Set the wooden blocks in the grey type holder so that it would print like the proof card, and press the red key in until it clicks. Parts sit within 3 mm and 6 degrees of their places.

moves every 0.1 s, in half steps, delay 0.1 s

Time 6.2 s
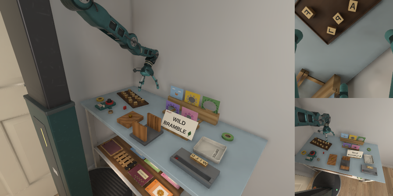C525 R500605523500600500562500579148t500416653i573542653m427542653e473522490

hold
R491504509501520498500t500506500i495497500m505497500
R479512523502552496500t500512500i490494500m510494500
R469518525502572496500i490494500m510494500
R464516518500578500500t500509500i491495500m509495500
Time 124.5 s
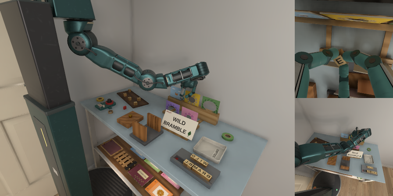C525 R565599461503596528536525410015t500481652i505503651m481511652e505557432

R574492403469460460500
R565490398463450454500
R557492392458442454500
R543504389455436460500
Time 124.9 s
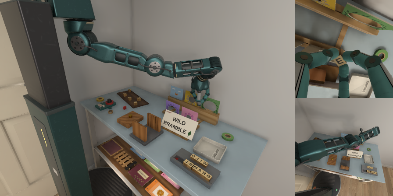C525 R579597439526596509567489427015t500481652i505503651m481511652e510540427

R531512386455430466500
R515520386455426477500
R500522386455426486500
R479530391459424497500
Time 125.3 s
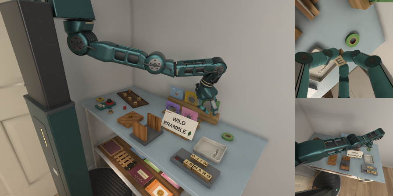C525 R584600415542591499588459477015t500481652i505503651m481511652e510540421

R461542395462424508500
R447542401466424519500
R434540408469426525500
R424534416476430530500
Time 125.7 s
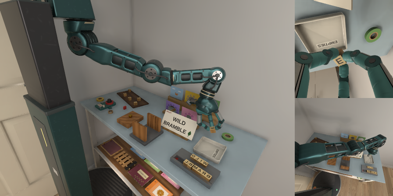C525 R573608393533594498588470536015t500481652i505503651m481511652e506550416

R417528424481432533500
R415522430486434531500
R413520438492436529500
R413520447495438527500
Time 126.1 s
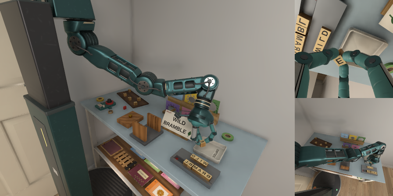C525 R555613378512599500565492575015t500481652i505503651m481511652e498564412

R418522454497438523500
R428530466496446516500
R442538477498456508500
R465528489498474504500
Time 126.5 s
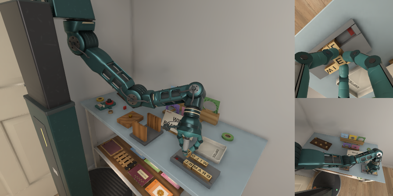C525 R540619370500600500532500595015t500481652i505503651m481511652e486578411

hold
R500502500
hold
hold
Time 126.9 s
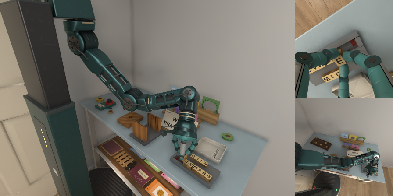C525 R538621369500600500528501596015t500481652i505503651m481511652e484580411

hold
R498500504
R496502507
R497508505
R499514502
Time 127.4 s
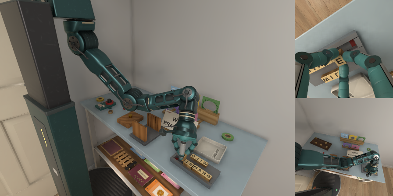C525 R538621370500600499528501596015t500481652i505503651m481511652e484580412

R500518500
R500518500501500498500t500504499i499499499
R502516501
R503514499
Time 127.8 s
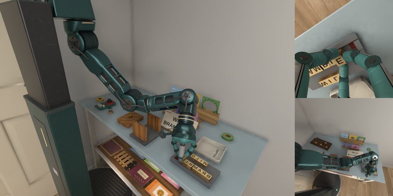C525 R538625370500600500528500596015t500481652i506503651m481511652e483581412

R504510497
R504506496
R504504496
R502502496
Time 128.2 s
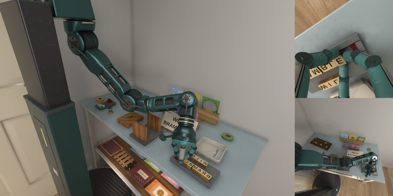C525 R538627370500600500528500596015t500481652i506503651m481511652e483581411

R502500496
hold
hold
hold
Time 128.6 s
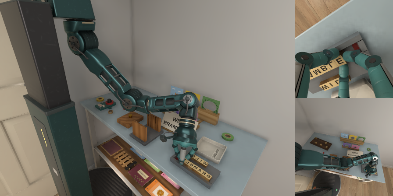C525 R539627369500600500528500596015t500481652i506503651m481511652e483580411

Rt500502500i499500500m502499500
Rt500499500m501500500
Ri501501500m499500500
Rt500498500i502501500m498501500
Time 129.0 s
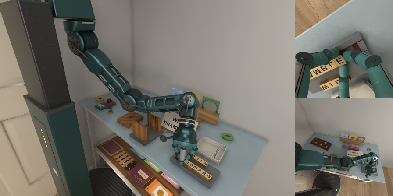C525 R539627369500600500528500596016t500480652i506504652m481511652e483580411

Rt500498500i503501500m498501500
Rt500497500i503502500m497502500
Rt500498500i505503500
Ri509505501m499501500
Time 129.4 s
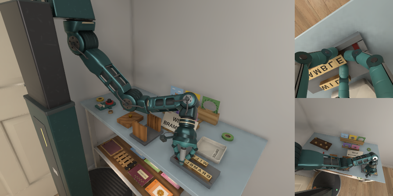C525 R539627369500600500528500596022t500478652i509505652m478513652e483580411

Ri510506501m501500500
Rm502499500
R500496500m503498500
R500486500
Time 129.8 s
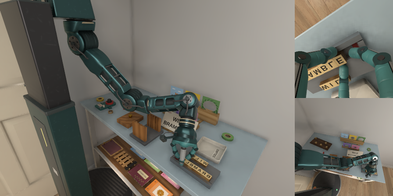C525 R539627369500600500528500596029t500477652i518511652m478512652e483580411

R500476500
R500468500
R514464512502508501500
R541462530501522498500
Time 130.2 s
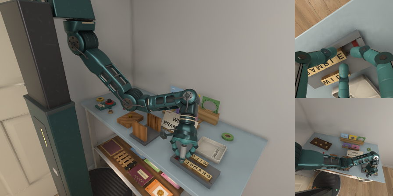C525 R539622369500600500529500596029t500477652i519511652m480511652e485578411

R561464544502534496500
R565470549503538495500
R563476548502538492500
R558478545501538489500
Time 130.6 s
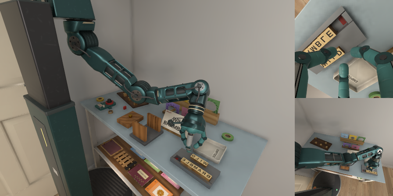C525 R551615378503600501551497586029t500477652i519511652m481511652e497565413

R554480543503542486500
R553480545505544480500
R556480544507548477500
R557480542508552475500
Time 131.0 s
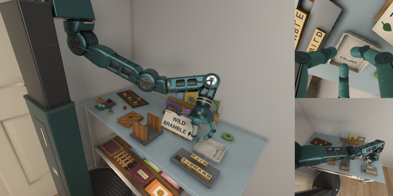C525 R563611388515599500573488567029t500477652i519511652m481511652e504553416

R555480541511556474500
R553480545514560473500
R552478549516566472500
R549474549518570473500
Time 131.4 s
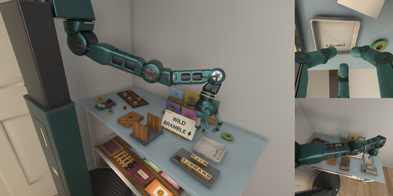C525 R575607397533594498590469530029t500477652i519511652m481511652e508545418

R541474552522572480500
R532476561525574486500
R520480566527576491500
R509484570528574498500
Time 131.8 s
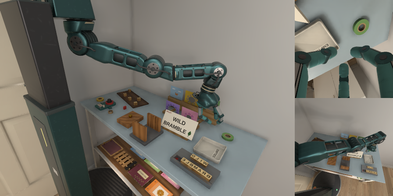C525 R583602409543590492587457476029t500477652i519511652m481511652e509543421

R500486572529570504500
R492486572529566508500
R488488572529558513500
R484488575529552514500
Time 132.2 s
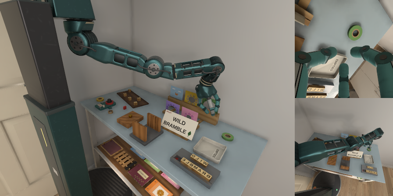C525 R583599424535593491564469430029t500477652i519511652m481511652e509545425

R478492574524544514500
R473496576521536513500
R471498575520528510500
R467502575517522506500
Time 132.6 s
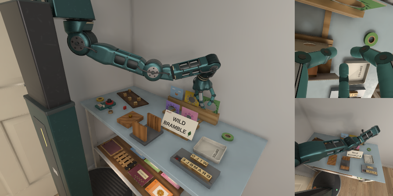C525 R578597440524597498541488410029t500477652i519511652m481511652e507553430

R462504575513516500500
R454506578511510496500
R447508578508506493500
R440510579503502490500
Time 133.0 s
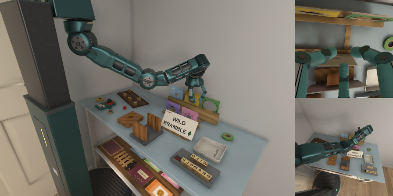C525 R569598457524597505532497405029t500477652i519511652m481511652e499568437

R433510583499502488500
R427508586496502489500
R421508590496500491500
R415510593495496493500
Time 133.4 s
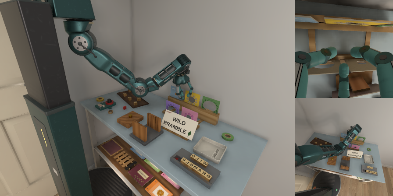C525 R553600477532595503530492405029t500477652i519511652m481511652e486581447

R408516593495494497500
R404526588496494504500
R400532586496492512500
R402532587497488514500
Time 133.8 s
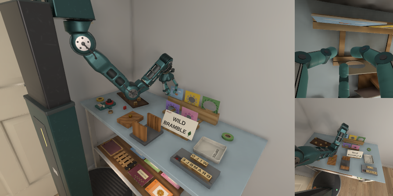C525 R536604493532595501534489406029t500477652i519511652m481511652e474588456

R404528588496484516500
R403528590496480521500
R405526591496476521500
R406522592496472521500
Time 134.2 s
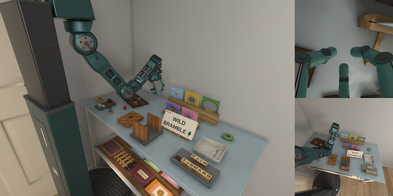C525 R514610512520598501546491412029t500477652i519511652m481511652e467589465

R408518593495470518500
R407516594496468516500
R408512597497468514500
R412508599498470513500
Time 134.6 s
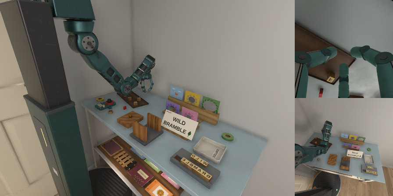C525 R495614532507600500565495424029t500477652i519511652m481511652e463586476

R415506596500470509500
R421506594501470507500
R426506588502472505500
R432508580502474505500
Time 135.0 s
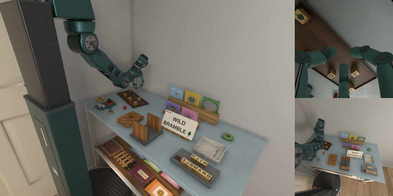C525 R477616552501600499580499440029t500477652i519511652m481511652e458578489

R440514570503474504500
R450520560502476501500
R464518540501482498500
R484510519
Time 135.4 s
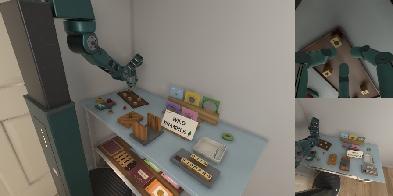C525 R465619566500600500590500456029t500477652i519511652m481511652e455570499

hold
R503500499502500501500
hold
R501500498
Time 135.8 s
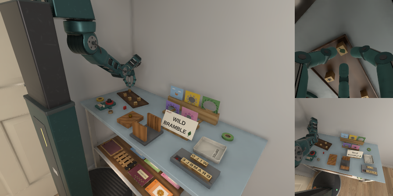C525 R464620567500600500591500458029t500477652i519511652m481511652e454569499

hold
hold
R498510499
R498522499
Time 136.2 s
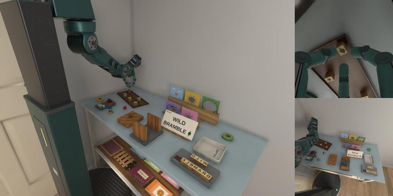C525 R464620567500600500591500458029t500477652i519511652m481511652e454570499

R498530499
R500530500
R500526500
R500520500
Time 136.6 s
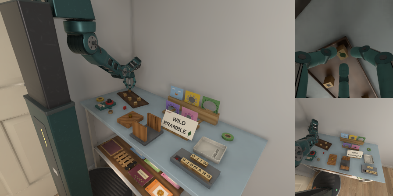C525 R463626567500600500591500458029t500477652i519511652m481511652e454571498

hold
R500502500
R500500500
hold
